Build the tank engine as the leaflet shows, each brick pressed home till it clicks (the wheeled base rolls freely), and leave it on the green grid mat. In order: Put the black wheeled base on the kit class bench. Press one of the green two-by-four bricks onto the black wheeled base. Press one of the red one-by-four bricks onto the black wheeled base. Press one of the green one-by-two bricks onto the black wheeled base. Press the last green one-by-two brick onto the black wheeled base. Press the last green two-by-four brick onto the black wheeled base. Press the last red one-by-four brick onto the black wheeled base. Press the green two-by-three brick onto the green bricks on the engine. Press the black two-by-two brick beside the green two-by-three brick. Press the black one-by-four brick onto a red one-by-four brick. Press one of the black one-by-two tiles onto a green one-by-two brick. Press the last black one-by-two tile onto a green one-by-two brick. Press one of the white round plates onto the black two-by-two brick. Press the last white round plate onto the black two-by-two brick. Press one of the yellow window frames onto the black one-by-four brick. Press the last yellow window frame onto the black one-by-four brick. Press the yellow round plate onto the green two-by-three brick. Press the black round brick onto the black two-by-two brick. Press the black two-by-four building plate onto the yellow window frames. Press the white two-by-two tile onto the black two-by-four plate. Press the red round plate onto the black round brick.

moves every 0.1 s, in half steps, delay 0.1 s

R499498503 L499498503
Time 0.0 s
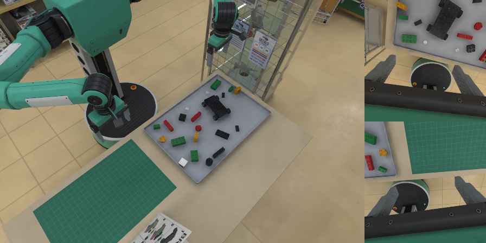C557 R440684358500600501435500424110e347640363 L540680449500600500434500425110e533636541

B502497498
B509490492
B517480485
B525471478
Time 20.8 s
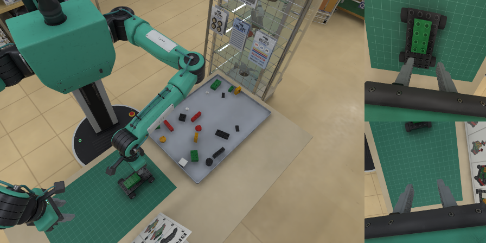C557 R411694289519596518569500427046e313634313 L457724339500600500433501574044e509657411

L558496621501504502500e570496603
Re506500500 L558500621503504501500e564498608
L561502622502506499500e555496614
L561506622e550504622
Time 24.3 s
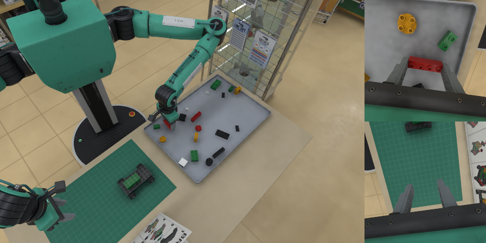C557 R412694290519596518569500427046e313634313 L485737397500600500440500580063e535661471

L458432424500496500500e487468411
L444454400500496500500
L437470387500496500500
L437478387500496500500
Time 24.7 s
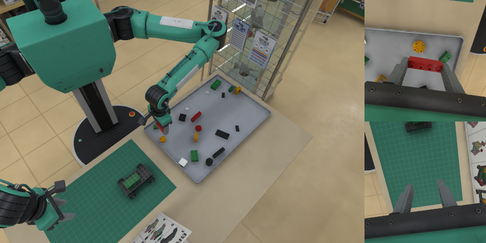C557 R412694290519596518569500427046e313635313 L476724381500600500438500578063e532654453

L437484387498496501500e448496383
L437490387498494501500e439496387
L437494387498494501500
L439498387498496501500
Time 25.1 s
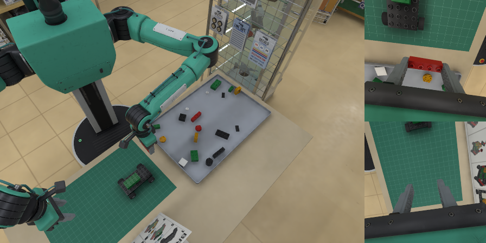C557 R412694290519596518569500427046e313635313 L463720356500600501435499576063e521653426

L442504390497496499500
L445508397497496499500e418508416
L454510415
L466512434496498501500
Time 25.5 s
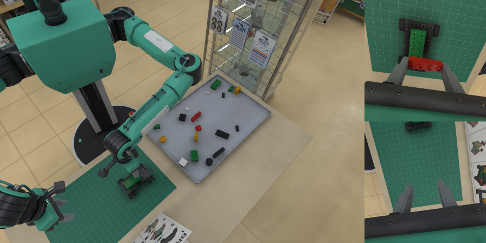C557 R411694289519596518569500427046e313635313 L449721331500600501433499574063e503655405

L479516457
L488518475497498499500
L496516489
L499510498
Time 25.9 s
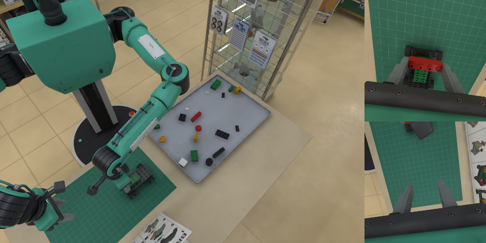C557 R411694289519596518569500427046e313635313 L443725320500600500432500573063e493658397

hold
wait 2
L501498502
hold
hold
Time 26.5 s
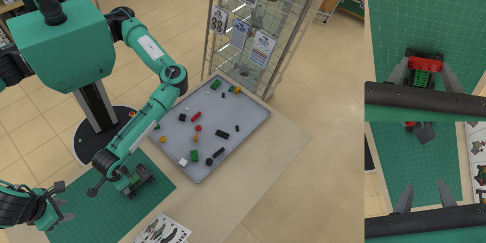C557 R411694289519596518569500427046e313635313 L443726319500600500432500573063e493659397

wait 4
L501498504
hold
L501498504
hold
hold
L501504502
L501510502
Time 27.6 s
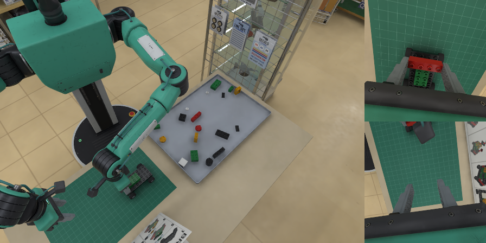C557 R411694289519596518569500427046e313635313 L443726319500600500432500573063e493659397

L501516502
L501520504
L501516504
L501510504
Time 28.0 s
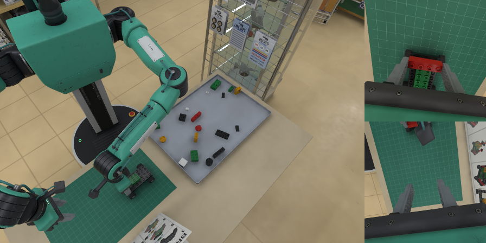C557 R411694289519596518569500427046e313635313 L443730319500600500432500573063e493661397

L501508504
L501506504
L501506502
L501508502
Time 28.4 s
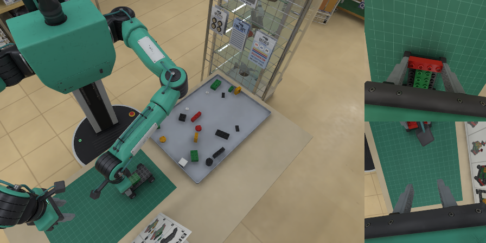C557 R411694289519596518569500427046e313635313 L444732319500600500432500573063e493662397

L501512502
L501516504
L501516504
L501512504
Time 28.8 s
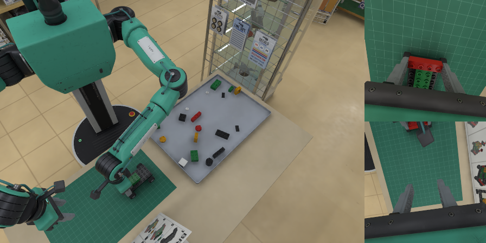C557 R411694290519596518569500427046e313635313 L443733319500600500432500573063e492663397

L501506504
L501500502e497496499
hold
hold
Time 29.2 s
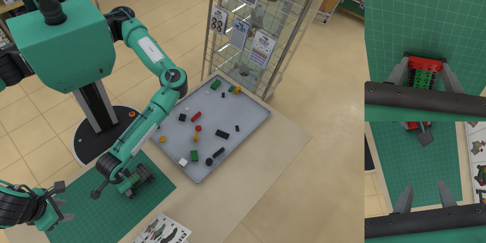C557 R411694289519596518569500427046e313635313 L444733319500600500432500573063e492663397

hold
hold
hold
L501500504500500500513
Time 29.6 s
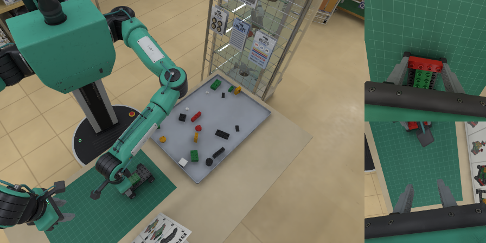C557 R411694290519596518569500427046e313635313 L443733319500600500432500573063e492662397

hold
hold
hold
L501492502
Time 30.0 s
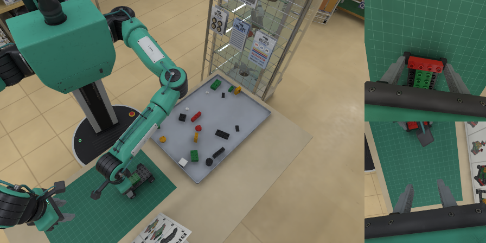C557 R411694289519596518569500427046e313635313 L444733319500600500432500573076e492662397

L501474502
L502458512500498500500
L518456553500484500500
L535466596500468500500e576474558
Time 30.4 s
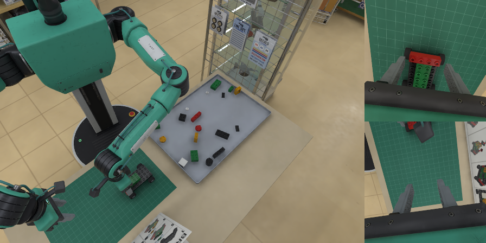C557 R411694289519596518569500427046e313634313 L444727321500600500430500571076e494660397

L545478620500458500500
L546486628501452502470
L546494628501446502500
L548498627502444499500e569494593
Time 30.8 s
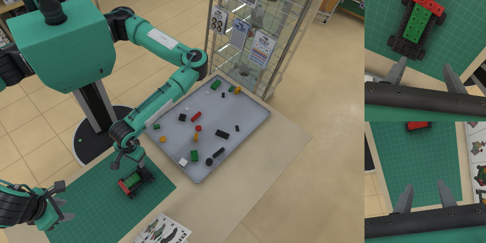C557 R412693290519596518569500427046e313635313 L454723347500600499411500545059e512656414

L548502627502444499500e565494601
L546506628503446501500e558500606
L546510628503448501500e552502611
L543516623503452501500
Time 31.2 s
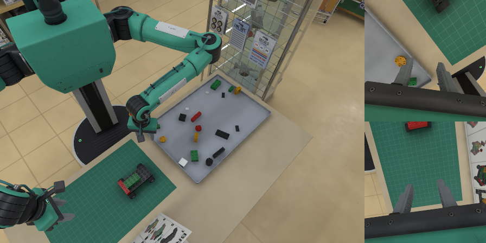C557 R411693290519596518569500427046e313634313 L463724374500600499400500505046e526654436

L535518602500464500500
L527522575500476500500
L515520544502486499500
L506514521
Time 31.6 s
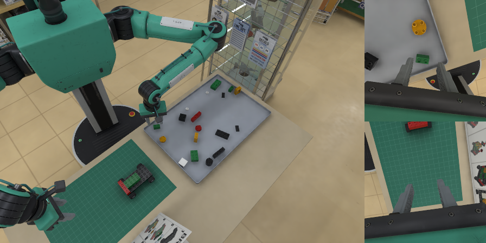C557 R412693290519596518569500427046e313634313 L470728394500600499402500481046e534657458

L501506508
hold
hold
L501508502
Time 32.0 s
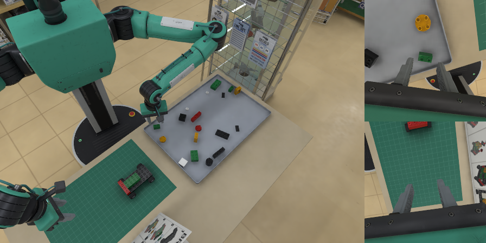C557 R412694290519596518569500427046e313634313 L471730395500600500402500480046e534658460

L501520502
L498536501
L498548501500502500500
L499538503
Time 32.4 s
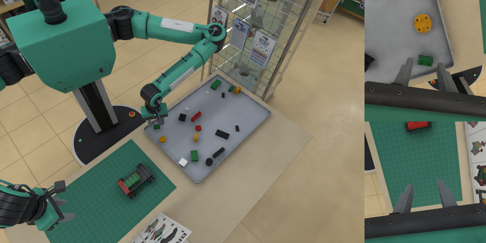C557 R412694290519596518569500427046e313634313 L471736395500600500402500480046e534660460

L499520503500500500460
L501506502500500500460
L499500503500500500463
hold
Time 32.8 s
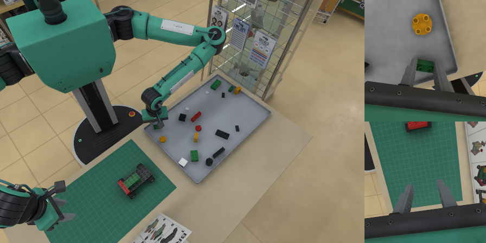C557 R412694290519596518569500427046e313634313 L471740395500600500402500480031e534664459

L498498501
L500484500
L499466496498498501500e502478499
L493442471498492501500
L485426439500484500500
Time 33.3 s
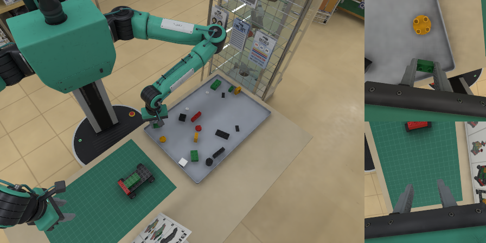C557 R412694290519596518569500427046e313635313 L471735394500600500402500479031e534661459

L479434407502478499500
L475452385500474500500
L473468375500472500500e459486396
L472478373498472501500e451490397
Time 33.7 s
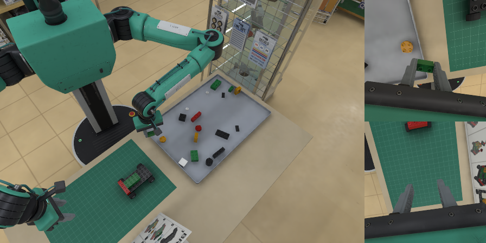C557 R412694289519596518569500427046e313635313 L466723372500600501407500462031e529656443

L472486373498472501500e444498400
L473494375497472499500e436502403
L474500379497472499500
L477504385497476499500
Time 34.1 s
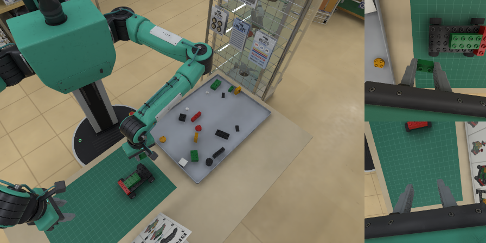C557 R411694290519596518569500427046e313635313 L460720344500600501418500443031e517654420

L482510404497482499500
L487514428497486499500
L492516452498492501500
L495518470498496501500
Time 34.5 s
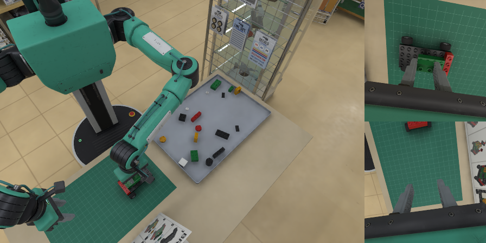C557 R411694289519596518569500427046e313635313 L456723324500600501426501433031e503657405

L499518487
L501512497
hold
L501500504
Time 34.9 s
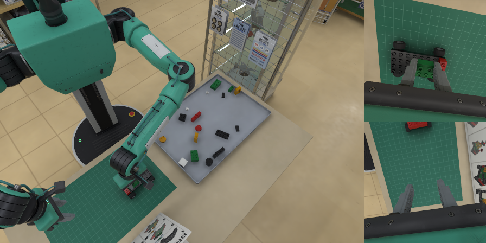C557 R411694289519596518569500427046e313635313 L456726321500600501427500432031e500659402

hold
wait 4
L499504503498498501500
L499510503
L500516504500498500500
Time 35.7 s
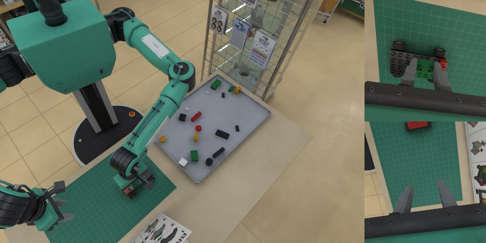C557 R411694289519596518569500427046e313635313 L456727321500600500427500431031e500660402

L500520504
L497516503
L499510503
L500508504
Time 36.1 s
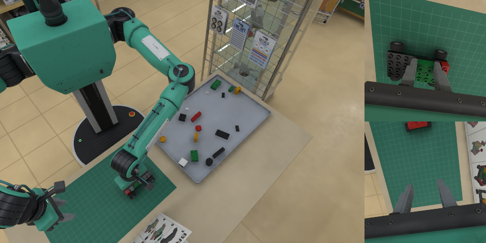C557 R411694289519596518569500427046e313635313 L455731321500600500428500431031e499662402

L501506504
L501506502
L501506502
L501508502
